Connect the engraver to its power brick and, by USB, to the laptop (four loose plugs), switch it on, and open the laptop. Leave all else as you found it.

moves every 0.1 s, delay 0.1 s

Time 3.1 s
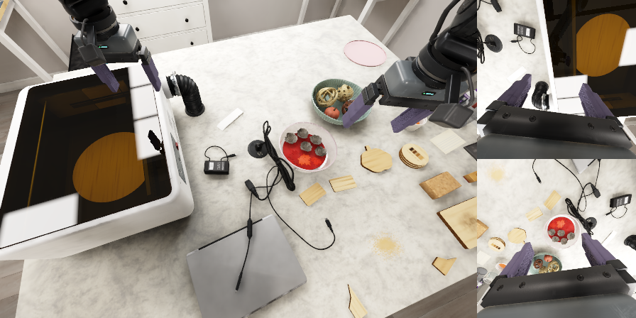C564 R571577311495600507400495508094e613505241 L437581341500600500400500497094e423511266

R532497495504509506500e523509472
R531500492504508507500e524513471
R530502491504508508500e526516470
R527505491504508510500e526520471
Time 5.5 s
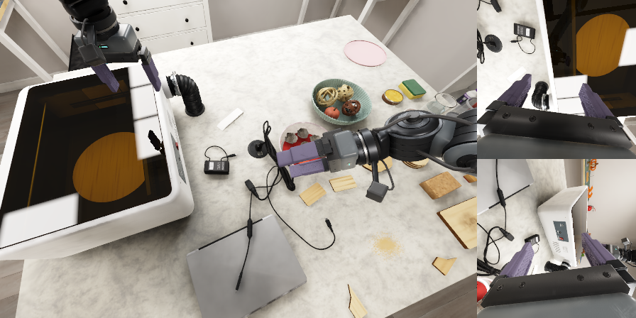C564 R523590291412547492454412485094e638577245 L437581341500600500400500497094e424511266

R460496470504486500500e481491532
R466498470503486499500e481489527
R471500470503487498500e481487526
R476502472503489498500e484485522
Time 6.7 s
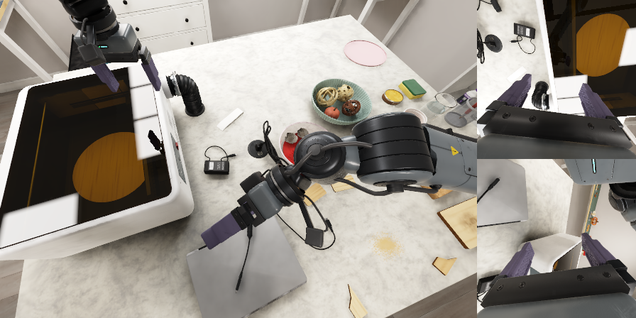C564 R493591260428556460462419455094e618563272 L437581341500600500400500497094e424512266

hold
hold
R499503503501500499491 L503501501500500500480
R494516517505502494500 L519504505498501498500e517502505
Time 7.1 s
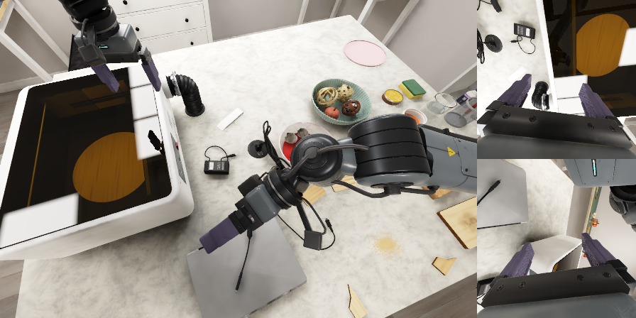C564 R492592259429557459462419455094e617562273 L437581341500600500400500497094e423512266

R489530532509504489481 L536507509497501497461e530506510
R490536538511505487500 L541514507497501497500e526511512
R494536536512505486480 L537521501497501496460e513513512
R501536532511505486500 L532529494497501496460e498514511
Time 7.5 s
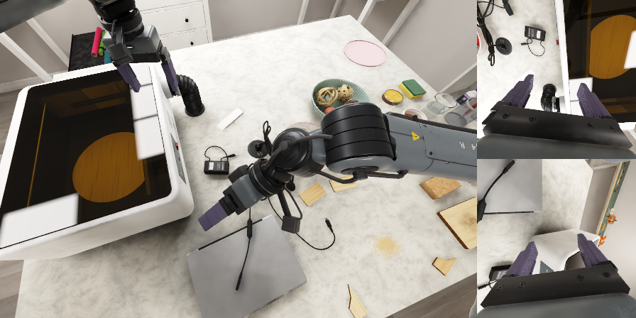C564 R488603270436570469449431448074e608559279 L450584344503600496400503498079e433514270

R507536531511506486491 L528535490497501496460e488514509
R511536530511506486500 L526538487497501496470
R513535529511505485490 L525539486497502496471
R515535528511505485500 L523539485497501497500
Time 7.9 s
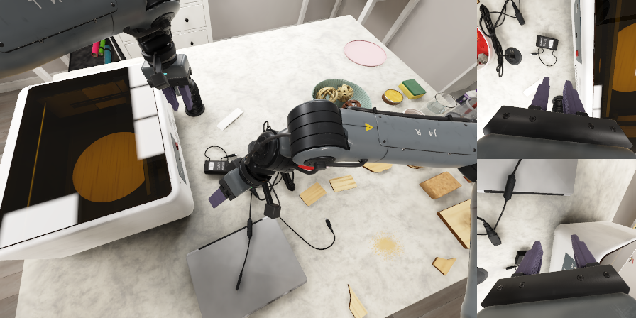C564 R490619284451586487432453443057e599555284 L463599340509599491400509499021e430521274

R517535527511505486500e481494506 L520539484497501497493
R523535524510506485500e485497506 L516540481497501497500
R530533520510506485497e490500504 L513540479498501497500
R537533517510505486500e494503502 L510540478498501497500
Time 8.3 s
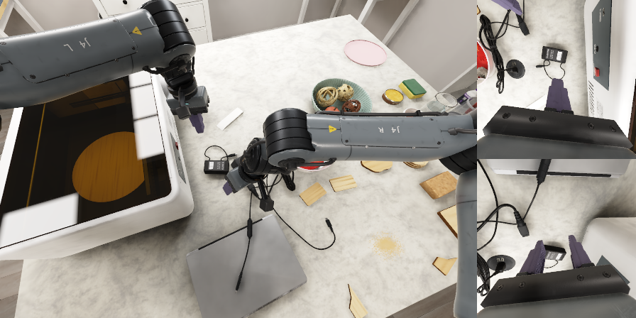C564 R498635296471596504420478444047e590554287 L472617333513598486401513500000e425530278

R539531514508504486500e499503501 L507542476
R525518508505503491500 L507540476498500498500e483532506
R508505502 L505538477498501498500e483533505
R501500500 L502523486e491520503
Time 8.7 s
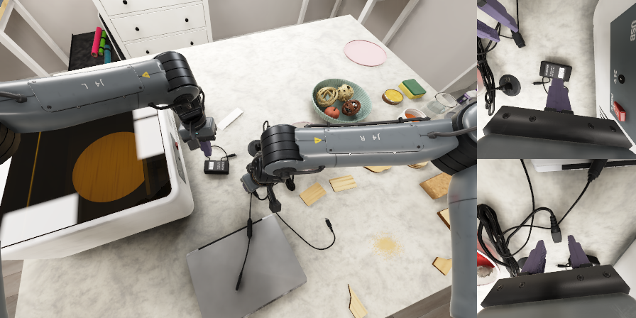C564 R513646302489598517415500447044e589555287 L476635322516597483401516501000e418542281

L501507496e498506501
hold
hold
hold
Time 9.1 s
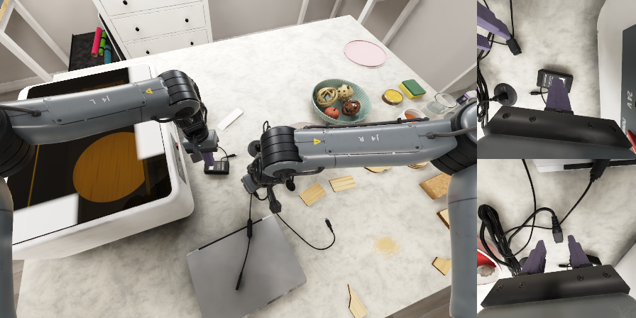C564 R513647303490598517415500448044e589555287 L477641319517597482402517501000e415547282

hold
R499500500 L499500500
hold
hold
hold
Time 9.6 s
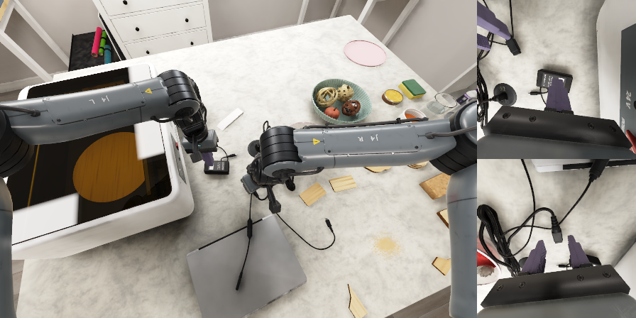C564 R513647302490598517415500448044e589555287 L477641319517597482402517501000e415547282

R498516501499500500489 L500511499500499500500
R496530503498501499487 L501522499
R496530502 L501525499499499500500
R498523503 L501522500500499499500
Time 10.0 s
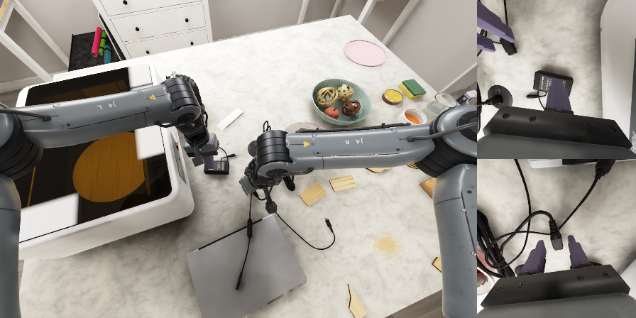C564 R511655303491598515414500448044e587559288 L477648319517597482401517500000e415550282

R499513502 L501517500500499499500
L500511500
L500506501
R500501500500500500469
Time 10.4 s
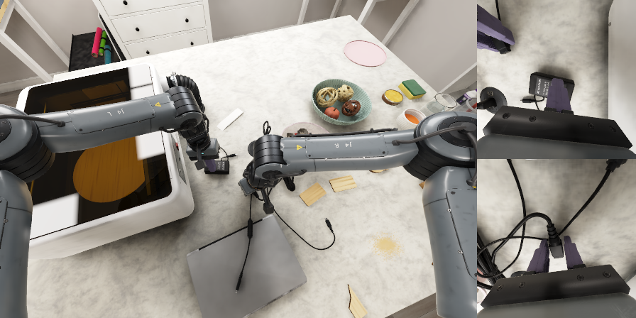C564 R511660304491598516414500449031e585564289 L477653319518597482402518499000e416555283

hold
R500501499
hold
hold
hold
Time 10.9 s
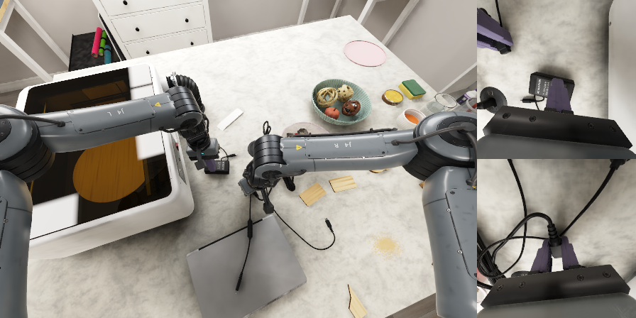C564 R511660304491598516414501449022e585564289 L477653319518597482402518499000e416554283

R500487499
R499475500500499501500
R499475503500492501500
R498481504500484500500e507484497
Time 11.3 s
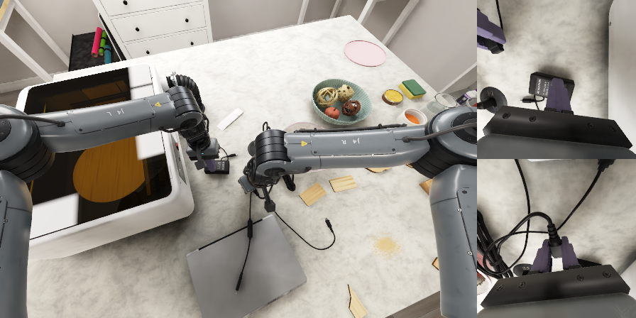C564 R511653304490598516415500447022e586561289 L477653319518597482402518499000e416554283

R497486506501479501500e505487497
R496489507502476501500
R496491509502475501500
R496493510501475502500
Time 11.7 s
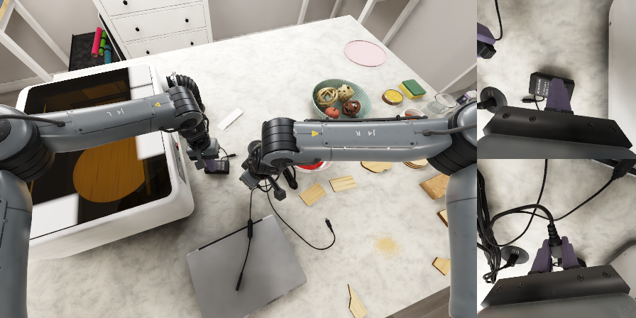C564 R509647307484598513438500422022e589555287 L477653319518597482402518499000e416554283

R496495511501475502500
R495497512501475502500
R494499513501475501500e495495501
R493499515501476502500e490494502
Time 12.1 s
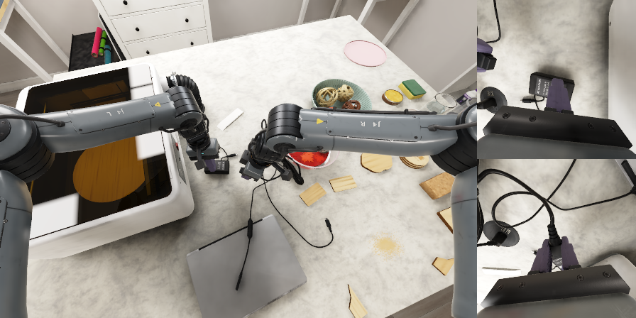C564 R507645312477597507471500404022e590554287 L477653319518597482402518499000e416554283

R492499521501480502500
R492499524501485501500
R494499516501491501500
hold
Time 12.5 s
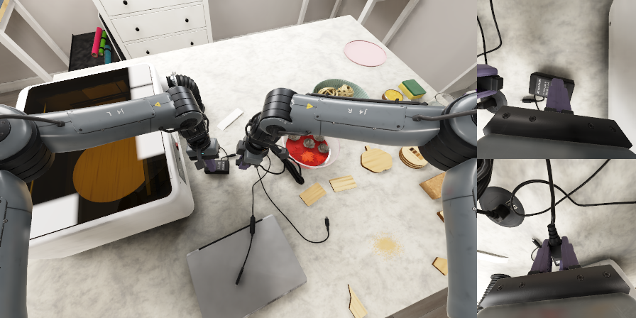C564 R503645321475597501498500400022e584553288 L477653319518597482402518499000e416554283

R500500500
hold
hold
hold
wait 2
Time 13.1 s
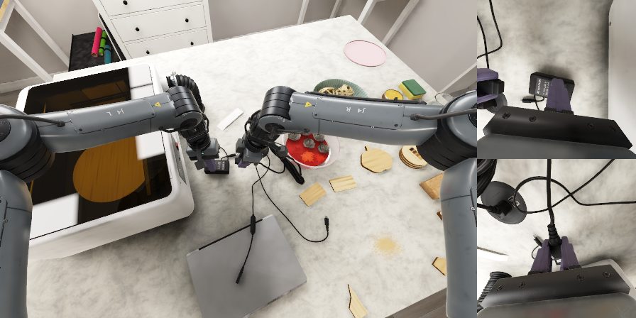C564 R503645322474597501499501400022e584553288 L477653319518597482402518499000e416554283

hold
hold
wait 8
R500502500
R497514500
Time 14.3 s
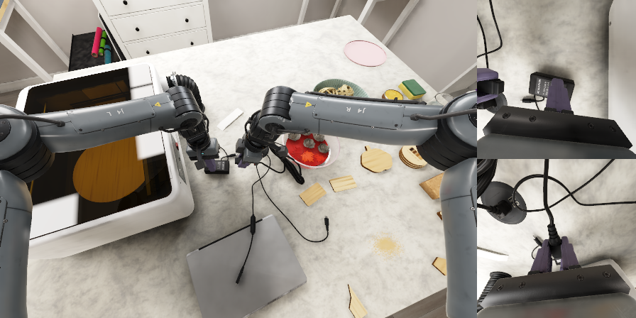C564 R503645322474597501499501400022e584553288 L477653319518597482402518499000e416554283

R493527501500499500500
R492533501
R492531501501499500500
R494520501
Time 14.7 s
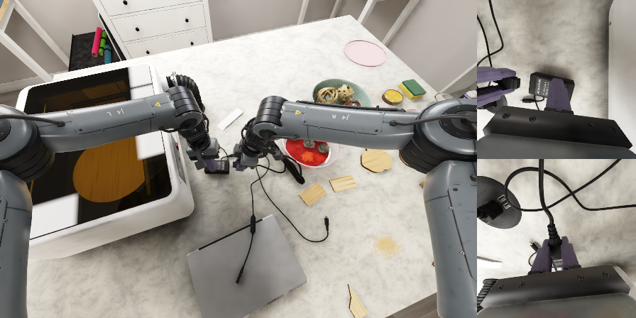C564 R501654322474597501499500400022e580559290 L477653319518597482402518499000e416554283

R495508500
R495502500
R493501500e493498501
R493500500
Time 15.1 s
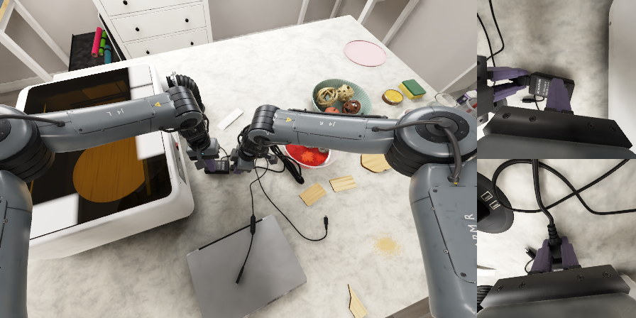C564 R498660322474597501499501400022e577563291 L477653319518597482402518499000e416554283

R495500500
R495500500
R495500499
R495500499
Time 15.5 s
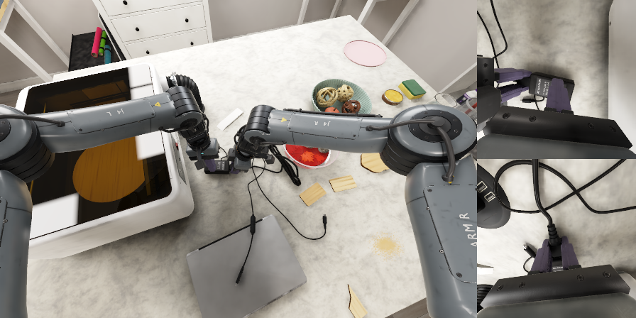C564 R496660322474597501499501400022e575562291 L477653319518597482402518499000e416554283

L500506498
R499501499
R502501499
R503501499
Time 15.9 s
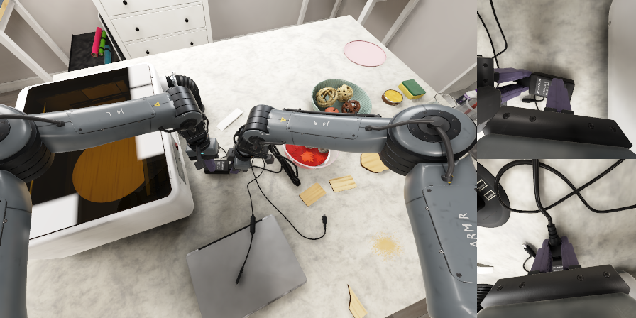C564 R496660322474597502499501400022e575562291 L477653319518597482402518499000e416554283

hold
hold
R502501499500500500514
hold
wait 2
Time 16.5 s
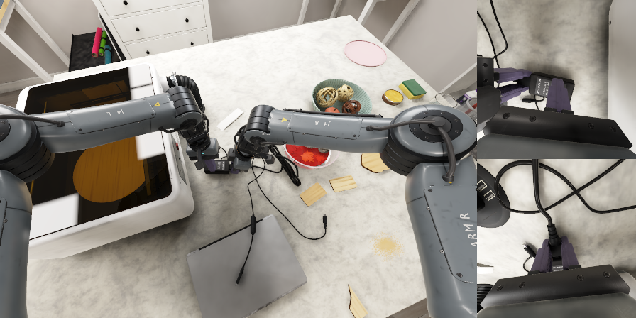C564 R496660322474597502499501400023e575562291 L477653319518597483402518499000e416554283

hold
hold
R502495499 L500499498
R505485499 L500486499e500488498
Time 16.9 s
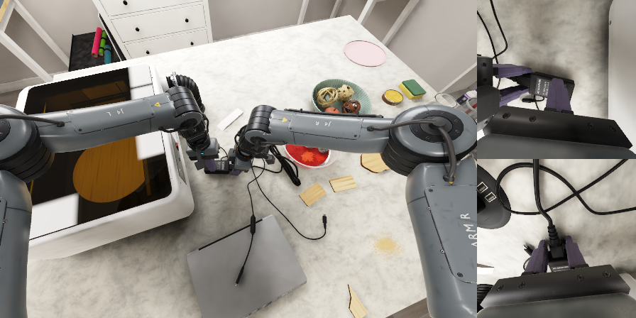C564 R496660322474597502499501400036e575562291 L477653319518597482402518499000e416554283

R509475501 L500473501
R514469502 L500467502
R513474500 L500475501
R506489499 L501489500
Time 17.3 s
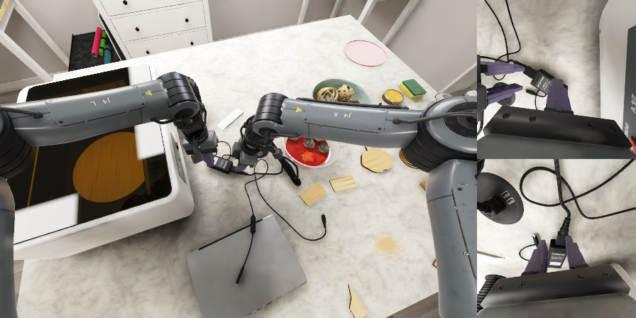C564 R501649322474597502499502400036e581556290 L477641319518597482402518499000e415548282

R501498499
hold
L500500500
R500499498 L501500501500501500510
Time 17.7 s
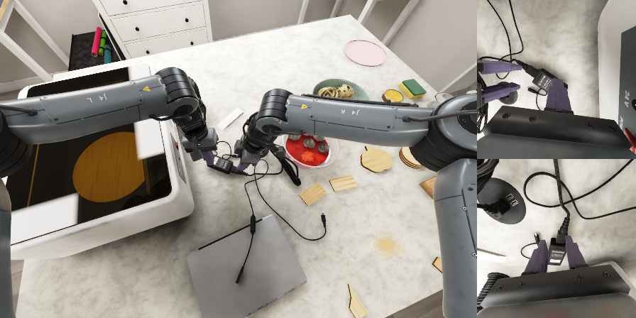C564 R502647322474597502499502400036e582555289 L477640319518597482402518499000e415547281

R506492484499500496500e500487498 L509502509502510501507
R514482469499500491500 L517505517504520502510
R519477462499499488500 L518504517505525502500
R519477459499500488500 L513502513506527502515
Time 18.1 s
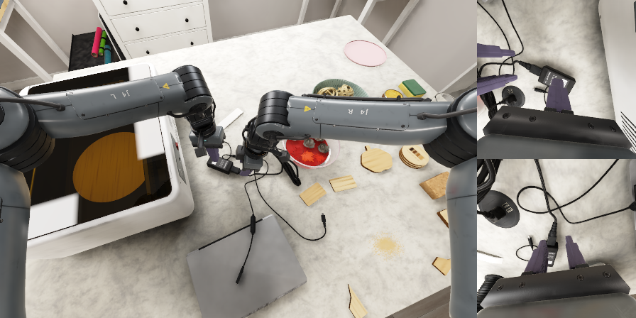C564 R506642313483598501500501400036e583549288 L482641324513598483403516520004e423546283

R517476459499500489500 L509500511506528501500e528489500
R517477461499500489500e495472493 L509501511506528500505
R511485475499500492500e493476494 L509501510506528500500
Re496491498 L508502509506528499500
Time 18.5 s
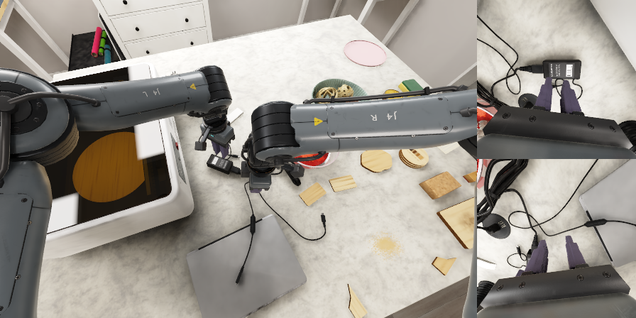C564 R513632296499600500500500400036e583539285 L486642329505599488421511560020e436542284

L508503509506528498500e508501500
R500500500 L507504508505528498505e505503501
L507506506505528497500e503505502
L507505507505528497503e499504501
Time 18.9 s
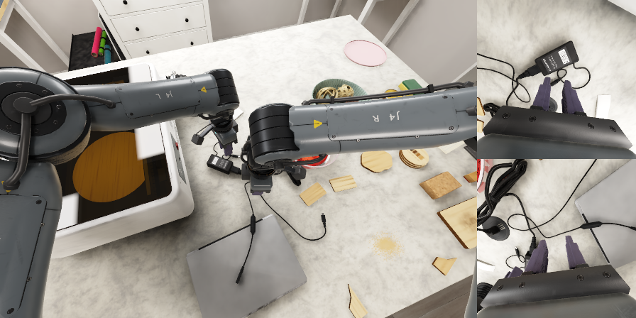C564 R514631295500600500500500400036e582537285 L490643333504600494454507588025e441542284

L506506506504528496500e498504501
L506506505504528496503e497507502
L505507504504528495500
L505506504503527495500
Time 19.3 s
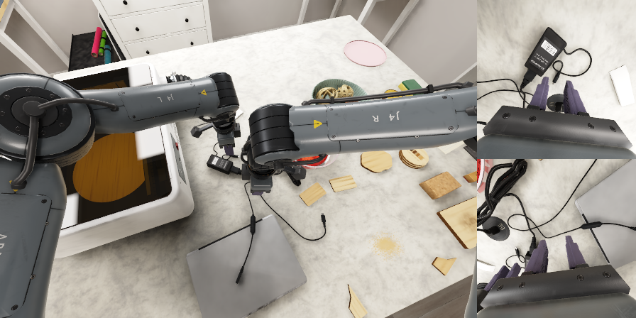C564 R514631295500600500500500400036e582536285 L493646335508600498496502600031e441544285

L503504503502517497500
hold
hold
hold
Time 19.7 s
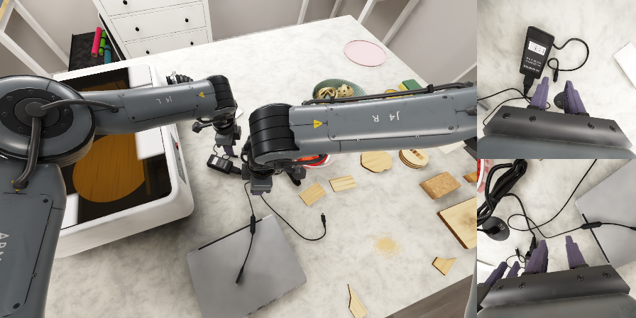C564 R514631295500600500500500400036e582536285 L494647336511599498517500599031e440545285

L503515500500499501489
L505530499500498503488e510525505
L504531497
L502522499
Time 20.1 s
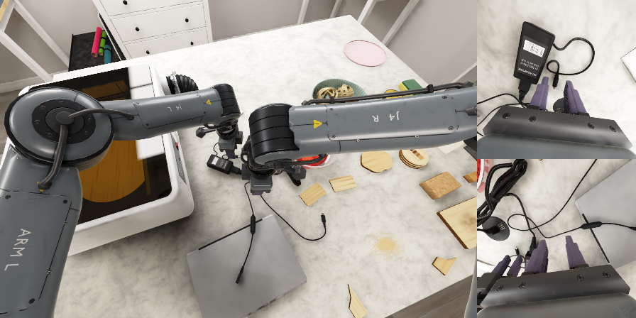C564 R514631295500600500500500400036e582536285 L495656335509600498515501599031e443550286

L500512501
L501505500
hold
hold
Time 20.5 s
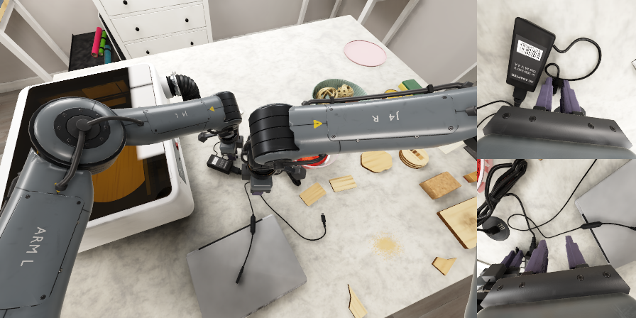C564 R514632295500600500500500400036e582536285 L495660336509600498515500599019e444555287

L500501500500500500490
L500501500500500500490
L500500500500500500490
hold
